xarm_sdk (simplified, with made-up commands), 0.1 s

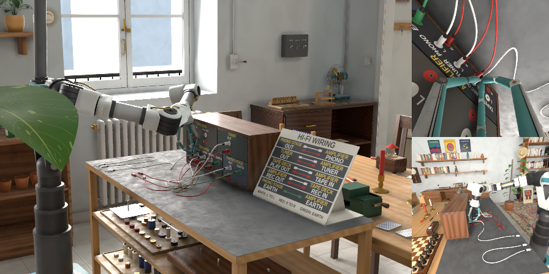R 659 -136 91, 25 -2 -97, -23 97 -8, 8, tips 0 -11 196, 6 8 197, -6 7 198. Base. Camera -820 -2286 700, 57 79 -20, 81 -59 0
arm.set_servo_cartesian([658.9, -135.5, 91.1, -175.1, 13.9, -165.6])
arm.set_gripper_position(37)
arm.move_thumb(0.0, -11.2, 196.4)
arm.move_index(6.0, 8.1, 197.1)
arm.move_middle(-6.2, 7.1, 197.6)
base.move(0.0, 0.0, 0.0)

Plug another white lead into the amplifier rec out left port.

arm.set_servo_cartesian([630.3, -129.9, 114.5, -175.2, 14.8, -156.0])
arm.set_gripper_position(69)
arm.move_thumb(0.0, -13.6, 198.4)
arm.move_index(11.0, 9.1, 198.2)
arm.move_middle(-11.6, 8.6, 198.6)
base.move(-0.2, 0.1, 0.0)
